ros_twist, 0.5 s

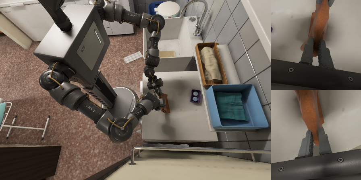R 575 -127 113, 38 13 -92, 87 30 40, 12. L 542 -29 115, 50 -43 -75, -86 -30 -41, 12. Base. Camera 564 -398 1042, -22 35 -91, 95 27 -12

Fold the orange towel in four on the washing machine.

right_twist: {linear: {x: -0.010, y: -0.001, z: -0.010}, angular: {x: 0.01, y: -0.02, z: 0.00}}
right_gripper: {position: 0.010}
left_twist: {linear: {x: -0.009, y: -0.001, z: -0.010}, angular: {x: 0.00, y: 0.00, z: 0.00}}
left_gripper: {position: 0.009}
cmd_vel: {linear: {x: 0.000, y: 0.000}, angular: {z: 0.000}}
